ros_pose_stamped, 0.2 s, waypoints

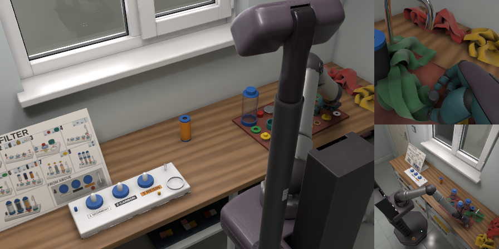R 486 -570 830, 40 9 -91, 22 -98 0, 19, tips 15 23 125, 15 71 125, 6 43 74, -10 40 66, -21 39 59. Base. Camera -507 595 1868, 70 -37 -61, -49 -87 -4
pose: {position: {x: 0.4856, y: -0.5702, z: 0.8304}, orientation: {x: -0.972, y: -0.107, z: -0.206, w: 0.024}}
gripper: {position: 0.0195}
thumb: {thumb_x: 0.0153, thumb_y: 0.0227, thumb_z: 0.1248}
index: {index_x: 0.0151, index_y: 0.0710, index_z: 0.1252}
middle: {middle_x: 0.0061, middle_y: 0.0432, middle_z: 0.0742}
ring: {ring_x: -0.0099, ring_y: 0.0402, ring_z: 0.0659}
little: {little_x: -0.0214, little_y: 0.0392, little_z: 0.0595}
base: {forward: 0.0000, left: 0.0000, turn_left: 0.000}

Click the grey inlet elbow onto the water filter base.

pose: {position: {x: 0.4858, y: -0.5702, z: 0.8305}, orientation: {x: -0.972, y: -0.107, z: -0.206, w: 0.024}}
gripper: {position: 0.0114}
thumb: {thumb_x: 0.0153, thumb_y: 0.0297, thumb_z: 0.1238}
index: {index_x: 0.0151, index_y: 0.0670, index_z: 0.1252}
middle: {middle_x: 0.0060, middle_y: 0.0434, middle_z: 0.0740}
ring: {ring_x: -0.0099, ring_y: 0.0402, ring_z: 0.0660}
little: {little_x: -0.0215, little_y: 0.0392, little_z: 0.0597}
base: {forward: -0.0001, left: -0.0001, turn_left: 0.000}
